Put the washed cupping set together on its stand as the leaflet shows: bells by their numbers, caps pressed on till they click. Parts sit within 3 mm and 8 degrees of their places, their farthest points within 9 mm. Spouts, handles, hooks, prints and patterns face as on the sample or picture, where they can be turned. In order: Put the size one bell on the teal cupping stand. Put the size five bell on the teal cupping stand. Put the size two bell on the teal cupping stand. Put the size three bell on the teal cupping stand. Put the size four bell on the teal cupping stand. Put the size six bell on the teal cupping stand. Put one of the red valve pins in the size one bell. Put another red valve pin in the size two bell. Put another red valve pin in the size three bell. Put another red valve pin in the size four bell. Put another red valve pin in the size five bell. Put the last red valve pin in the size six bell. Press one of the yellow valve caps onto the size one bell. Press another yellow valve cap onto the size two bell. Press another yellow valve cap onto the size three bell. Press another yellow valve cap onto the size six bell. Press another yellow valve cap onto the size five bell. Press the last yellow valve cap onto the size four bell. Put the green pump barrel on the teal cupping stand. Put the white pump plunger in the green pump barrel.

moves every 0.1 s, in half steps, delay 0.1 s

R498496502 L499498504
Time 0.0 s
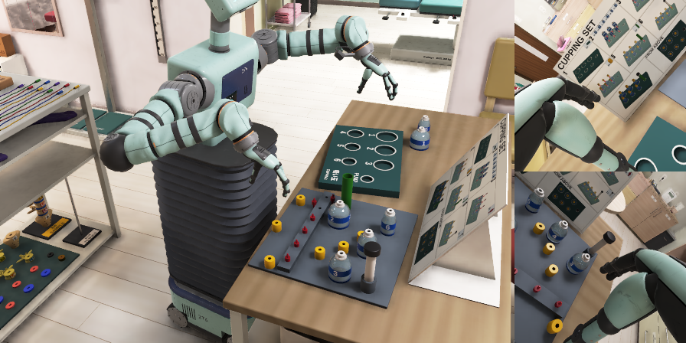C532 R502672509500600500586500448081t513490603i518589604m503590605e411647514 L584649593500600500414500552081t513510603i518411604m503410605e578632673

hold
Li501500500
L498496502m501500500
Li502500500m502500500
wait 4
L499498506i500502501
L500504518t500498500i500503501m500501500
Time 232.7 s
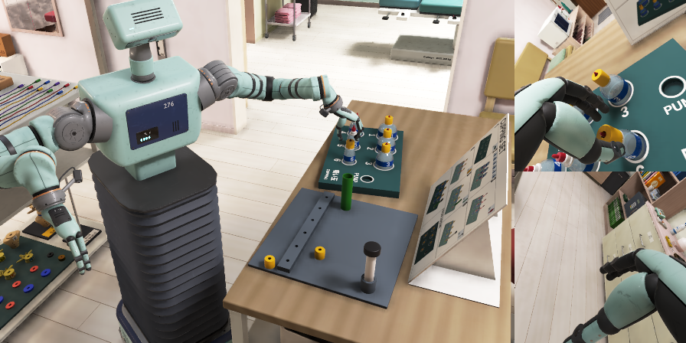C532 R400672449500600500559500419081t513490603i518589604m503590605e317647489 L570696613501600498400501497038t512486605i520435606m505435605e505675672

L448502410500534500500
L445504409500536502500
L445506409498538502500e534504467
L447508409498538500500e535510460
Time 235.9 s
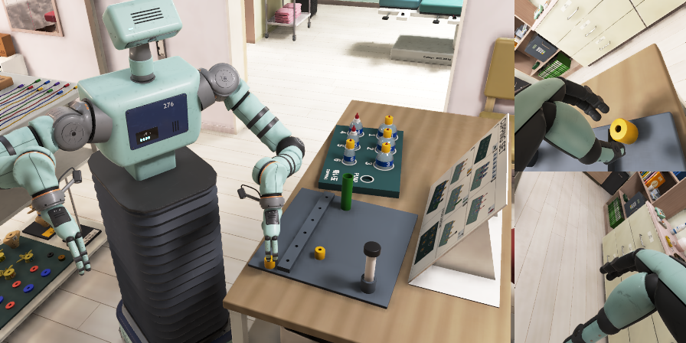C532 R399672449500600500559500419081t513490603i518589604m503590605e317647490 L502716497500600500492500600039t512486605i520435606m505435605e520693589

L496528501
L498520502
L500510502
hold
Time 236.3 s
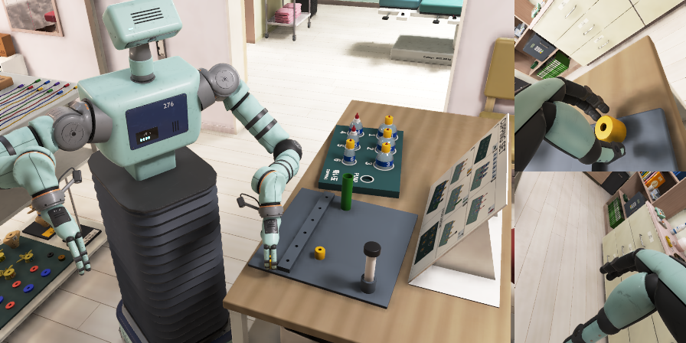C532 R399672449500600500559500419081t513490603i518589604m503590605e317647490 L501722496500600500491500600039t512486605i520435606m505435605e518695589

hold
Lt500497500i500503500m500503500
Lt500495500i500506500m500505500
Lt500495500i500506500m500505500
Lt500495500i500506500m500505500
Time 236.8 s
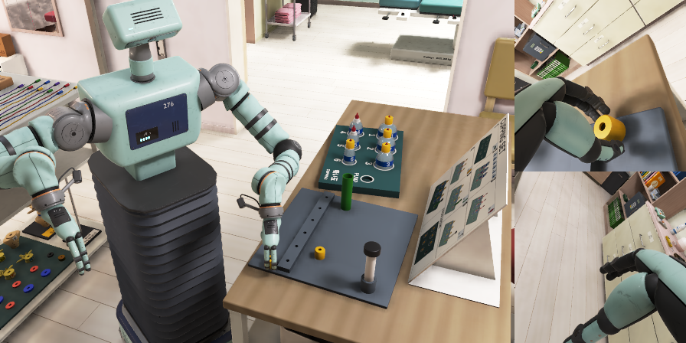C532 R399672449500600500559500419081t513490603i518589604m503590605e317647490 L501723496500600500491500600032t512483605i520439606m505439605e518695589

Lt500496500i500506500m500505500
Lt500496500i500506500m500505500
Lt500500499i500501500m500505500
Lm500505500
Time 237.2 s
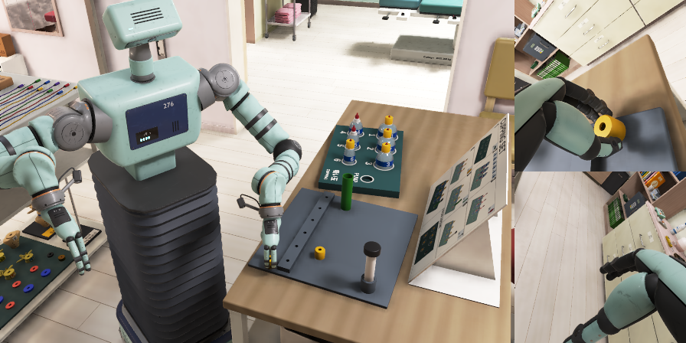C532 R399672449500600500559500419081t513490603i518589604m503590605e317647490 L501723496500600500491500600023t512480605i521445606m505444606e518695590

Lt501495499i499504499m500501499
Lt501488498i499507498m500502498
Lt501489499i499506499
Lt501490498
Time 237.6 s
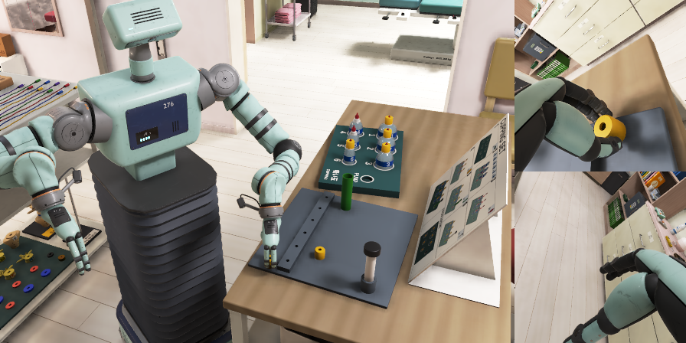C532 R399672449500600500559500419081t513490603i518589604m503590605e317647490 L501723496500600500491500600022t513480604i520446606m505445605e518695590

Lt501490498i499507498m500504499
hold
Lt501489498
L501494504
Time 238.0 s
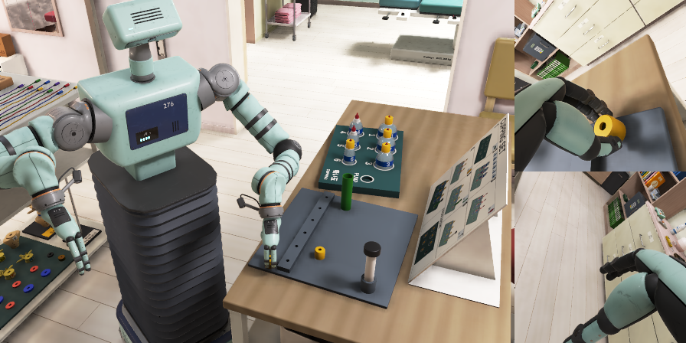C532 R399672449500600500559500419081t513490603i518589604m503590605e317647490 L501723496500600500491500600021t513479604i521446606m505445605e518695590

L504480507t501488497
L507464517i499507498
L520458539500494500500m500504498
L535460562500488500500i498508498m500505498
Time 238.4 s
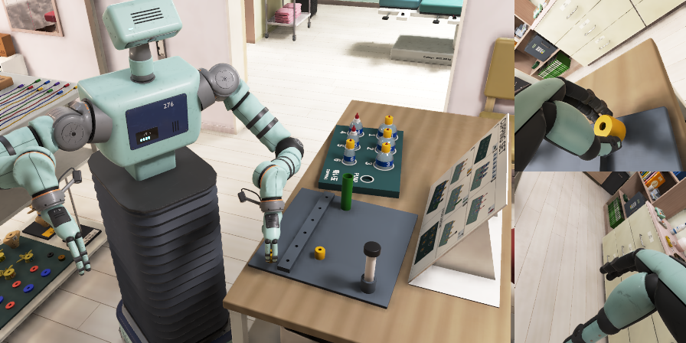C532 R399672449500600500559500419081t513490603i518589604m503590605e317647490 L503718499500600500491500600021t512479604i521446606m505445605e520694590

L545466581500480502500t502487497e523496567
L549470592500472500500t502486496i498509497
L552476596500468500500
L552480596500468500500
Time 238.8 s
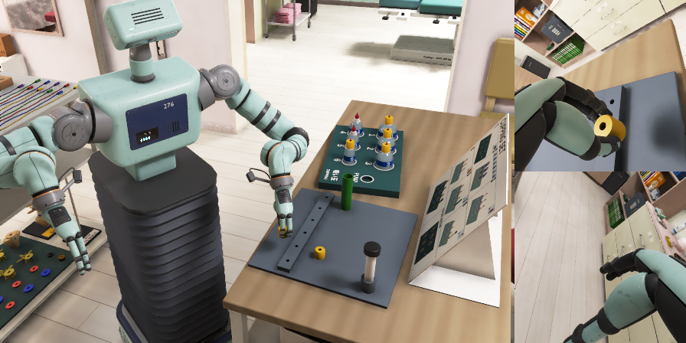C532 R399672449500600500559500419081t513490603i518589604m503590605e317647490 L512711516500600499474501597021t512479604i520446606m505445605e525693604

L552482598502468500500
L552482598502466500500
L550482598500466500500e500474592
L550484598500468500500e492470593
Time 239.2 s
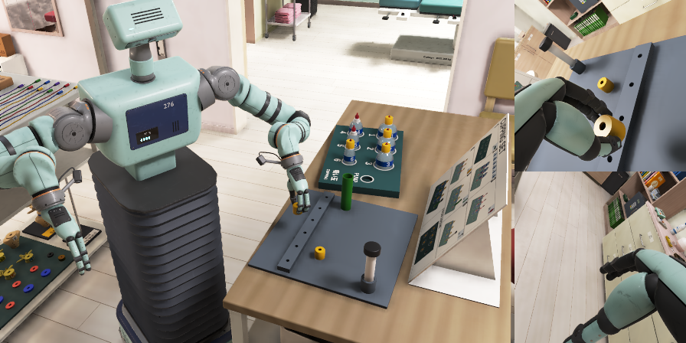C532 R399672449500600500559500419081t513490603i518589604m503590605e317647489 L524707537500600499451501587021t512479604i520446606m505445605e528688625

L550484600502466500500e488464592
L550482600502466500500e483460589
L550482600502466500500e475462589
L550484598502466500500e467466582
